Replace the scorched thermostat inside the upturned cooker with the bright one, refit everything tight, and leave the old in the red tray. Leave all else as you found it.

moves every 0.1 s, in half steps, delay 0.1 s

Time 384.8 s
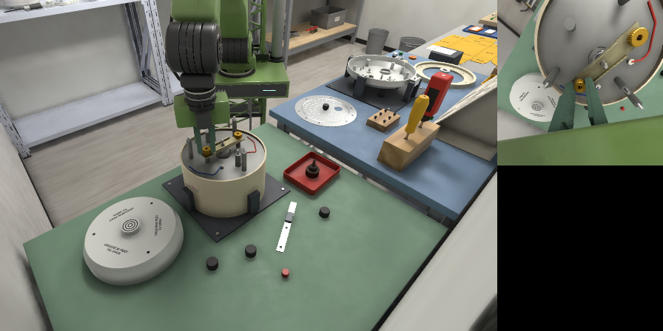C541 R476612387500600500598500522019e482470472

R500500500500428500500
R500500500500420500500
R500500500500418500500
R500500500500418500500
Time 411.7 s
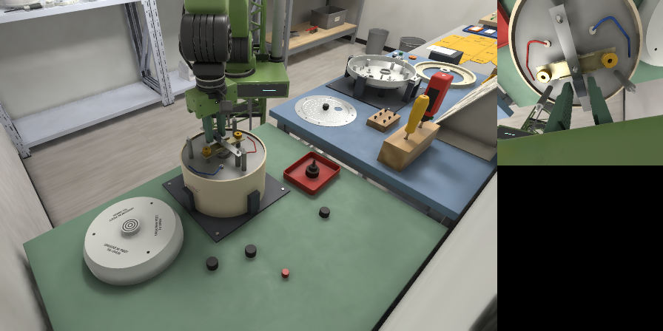C541 R480612401500600500425500434026e484465480

hold
R500478500
R503454494
R517448470500506500500
R533460443500512500500
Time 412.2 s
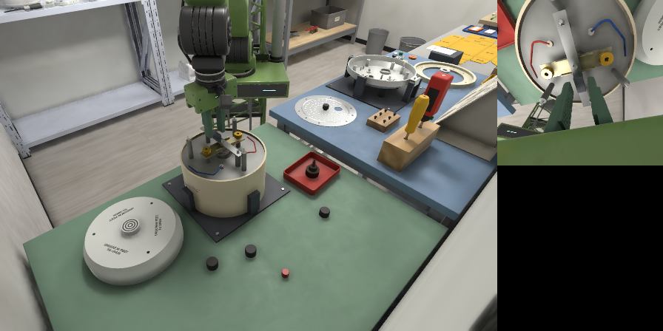C541 R481607400500600500425500434026e484463483

R546478417500518500500
R555490404500522500500
R560502396500522500500
R558502396498520500500
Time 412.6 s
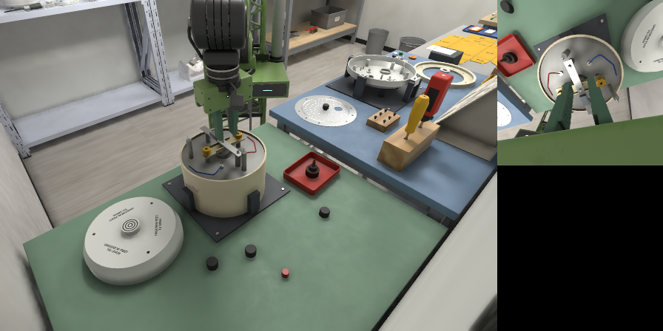C541 R490601384500600500417500444026e489467475

R558502396498520500500
R560502396500522500500
R558502396500522500500
R558504396498522500500
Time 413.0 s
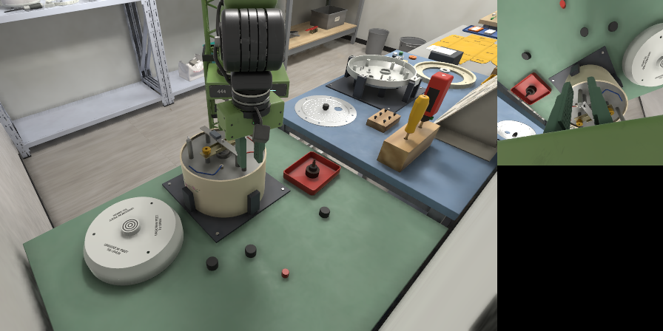C541 R503601361500600501409500459026e496479460

R559518398498524500500
R553536404498526500500
R543566422498528498500
R533592443498528498500
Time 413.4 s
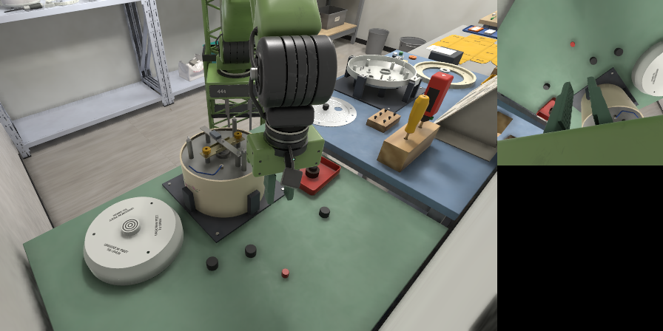C541 R516605339499600501403499476026e503495444

R517610468500526500500
R507616487500524500500
R502606498498518500500
R500592500498512500500
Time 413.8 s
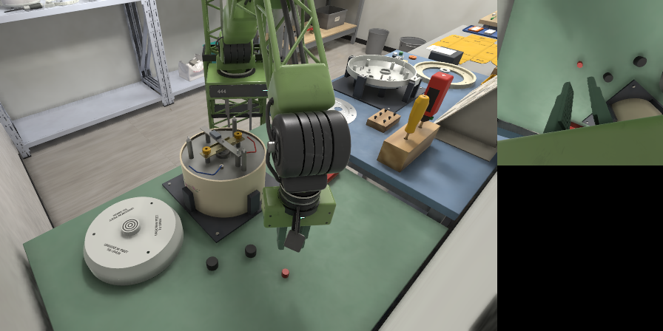C541 R520627331500600501400500496026e507511432

R500570500
R498550500
R500528502
R500514500
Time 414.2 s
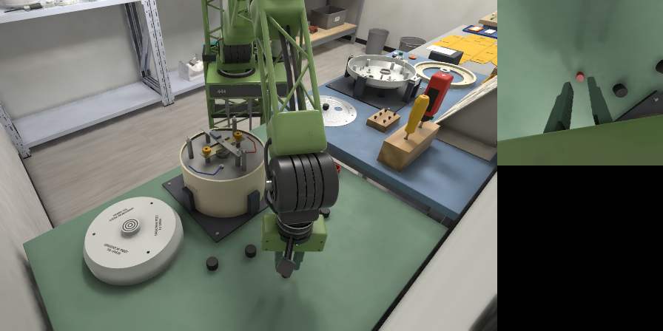C541 R520643331500600500400500501026e508518427

hold
R500500500
hold
R500500500
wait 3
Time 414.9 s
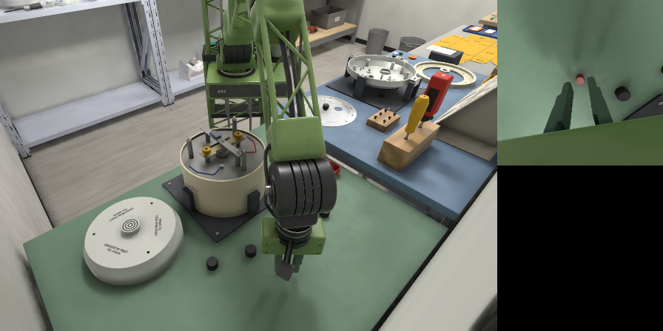C541 R520645331500600500400500501026e508519427

R500510500
R500522500
R500526498
R500520500
R500514500
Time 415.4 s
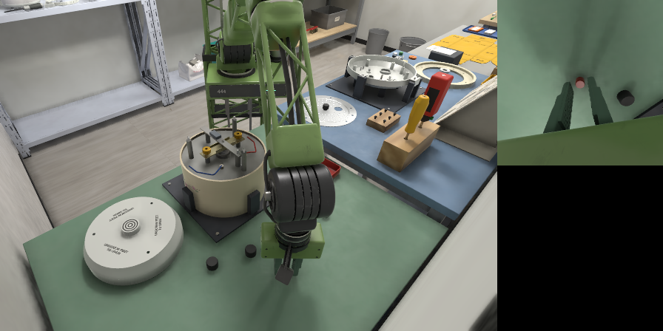C541 R520649331500600500400500501026e508521425

R500510500
R500506500
hold
R500502500
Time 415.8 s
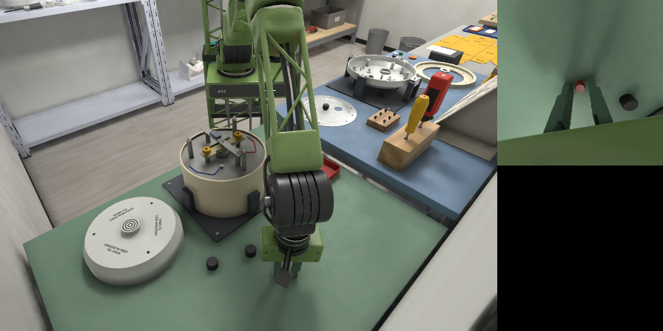C541 R520651331500600500400500501026e508522425

hold
hold
hold
R500500500500500500474
hold
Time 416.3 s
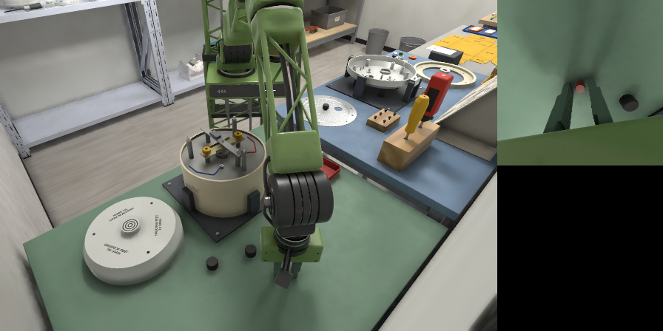C541 R520651331500600500400500501026e508522425

hold
hold
hold
hold
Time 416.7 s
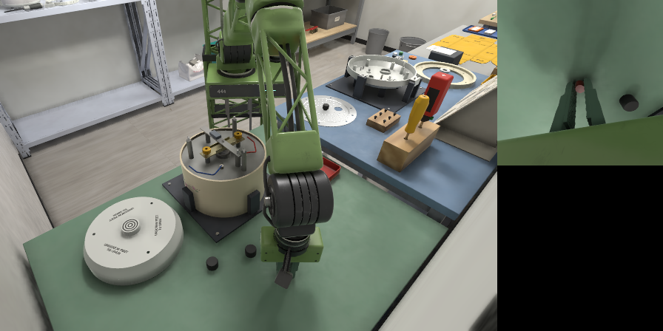C541 R520651331500600500400500501015e508522425

hold
hold
R500472500
R500440500
R500412502500494498500
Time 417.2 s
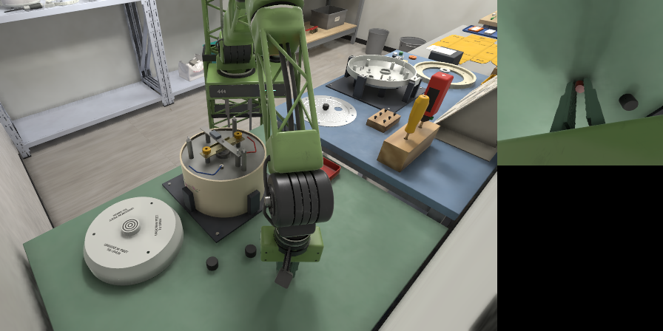C541 R520650330500600500400500501014e508521425

R500404500500486500500
R500394500500480500500
R500390502500478500500
R493392513502474500500
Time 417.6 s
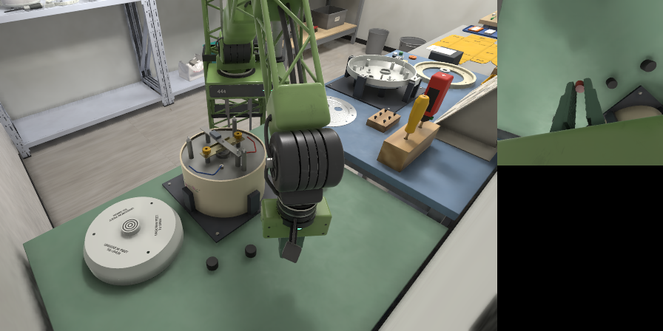C541 R520629331500600499400500492014e507511432

R487396529502472500500
R475414553500470500500
R465432574500470500500
R456458589500472500500
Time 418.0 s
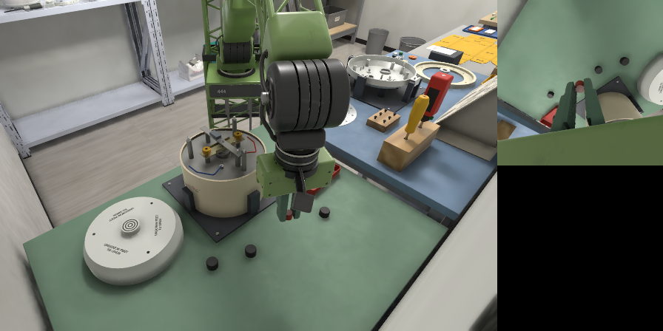C541 R517607337500600500404500471014e504497442

R453482595502474500500
R453494599502476500500
R453498601502476502500
R451498601500476502500
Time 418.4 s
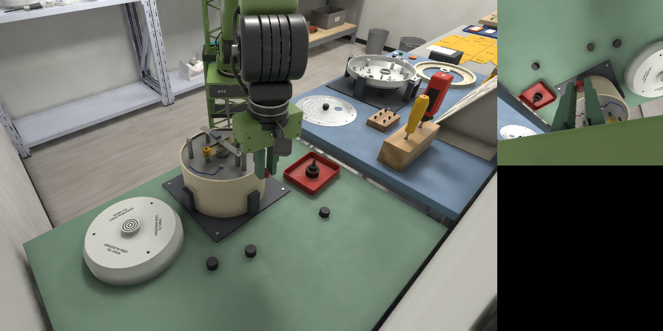C541 R508601357501600500412500452014e498481458

R453502597500478500500
R458508586502482500500
R466514570502484500500
R480526542502490500500
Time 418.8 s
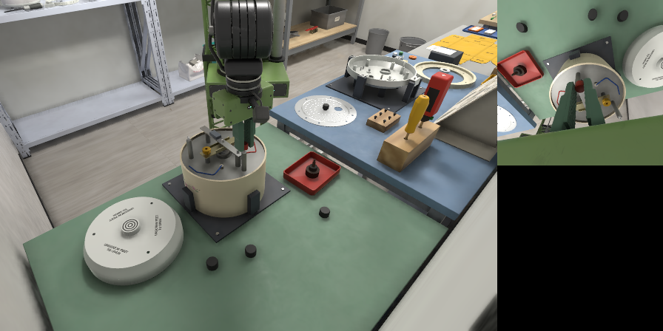C541 R497601378500600499421500439014e493470472

R492532519
R498526504
R498512502
hold
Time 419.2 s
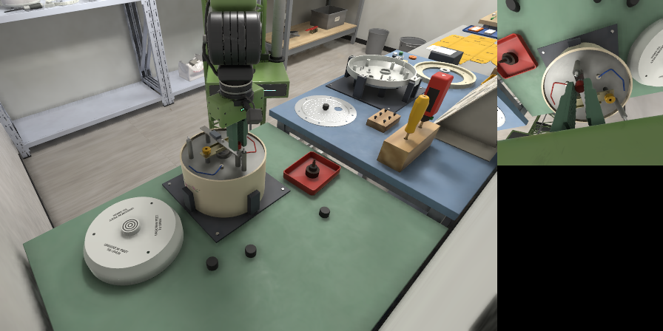C541 R495607384500600500424501435014e491469473

R500502498
hold
R500502500
hold
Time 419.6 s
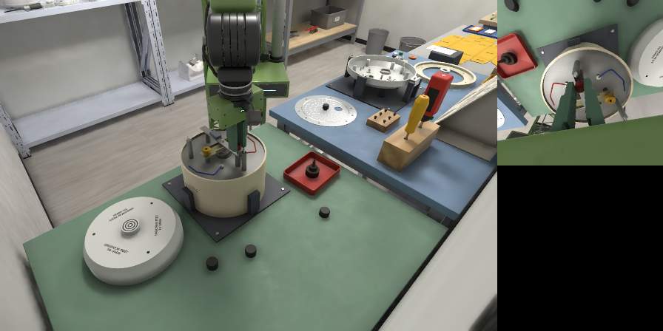C541 R495608384500600500424501435014e491470472

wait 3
R500502500500498500500
R500504500
R502508500
R500510500
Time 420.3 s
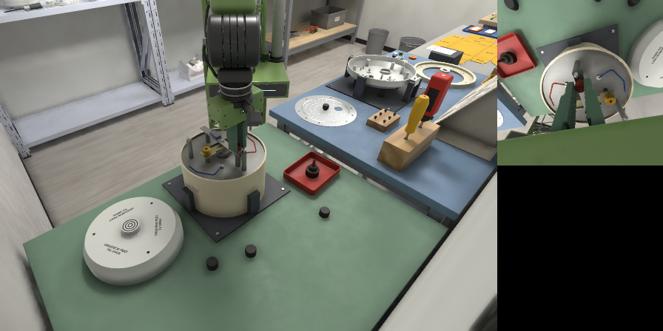C541 R495608384500600500424501434014e491470472

R500512500
R500512500
hold
R500500500
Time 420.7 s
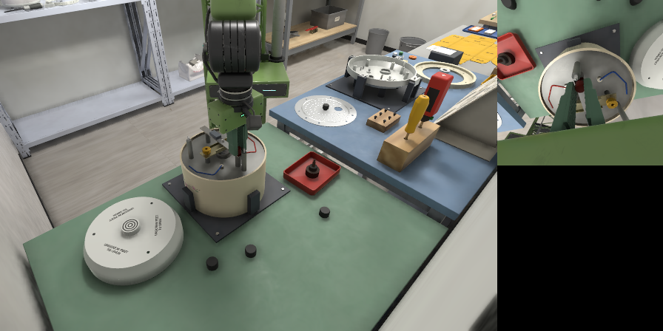C541 R495611384500600500424501434014e492471471

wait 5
R500502500
R500506500
R500512500
R500516500
R500520500
R500520500
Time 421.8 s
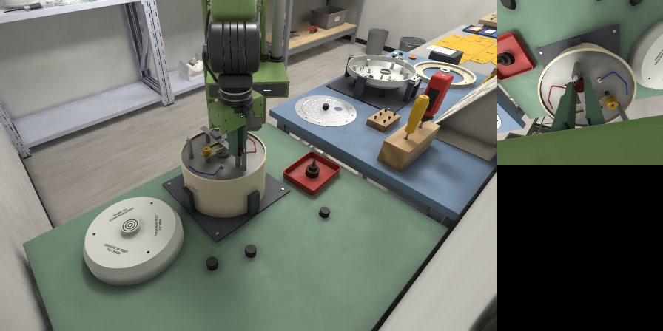C541 R495611384500600500424500434014e492471470

R500524500
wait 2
R500514500
R500506500
R500502500
R500498500
hold
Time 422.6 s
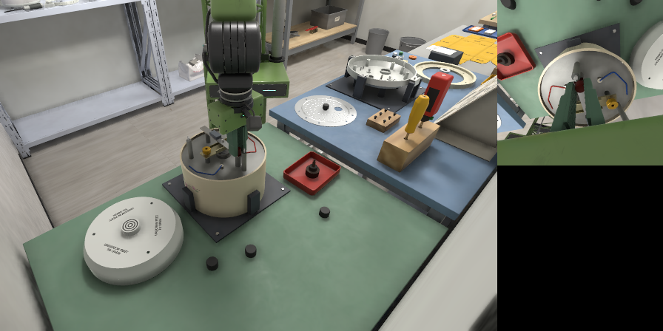C541 R495611384500600500424500434014e492471471

hold
R500498500500500500533
hold
hold
hold
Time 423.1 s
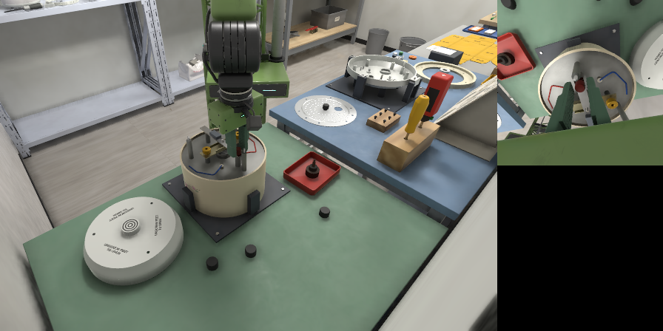C541 R495611384500600500424500434029e492471471

R500500500
hold
hold
hold
R500478500
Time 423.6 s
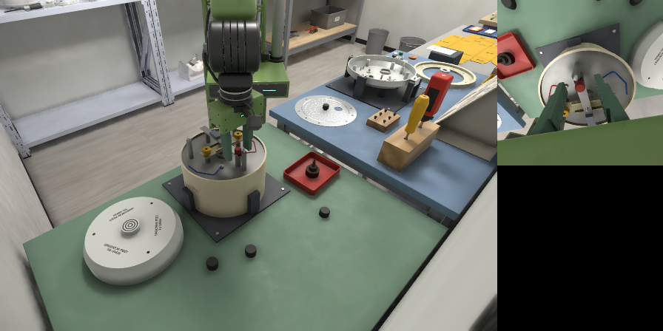C541 R495611384500600500424500434048e492471471

R494454497
R468450483
R438464466
R413480452
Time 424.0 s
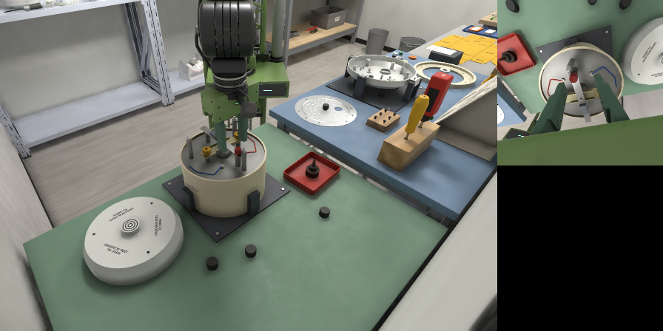C541 R490602382500600500425500434048e490469474

R398492445
R394502442
R394502442
R394500442498500502500
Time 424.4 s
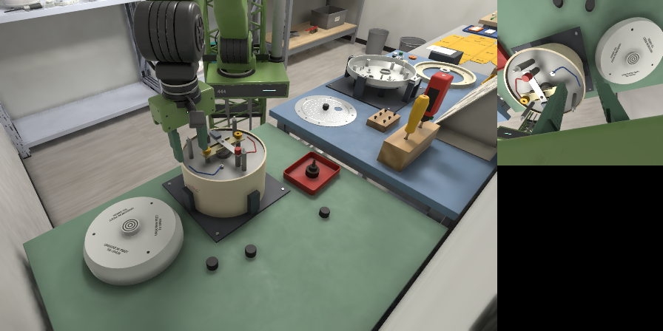C541 R468600370501600501424501434048e479474467

R394506442
R398520445
R405538449
R424568459
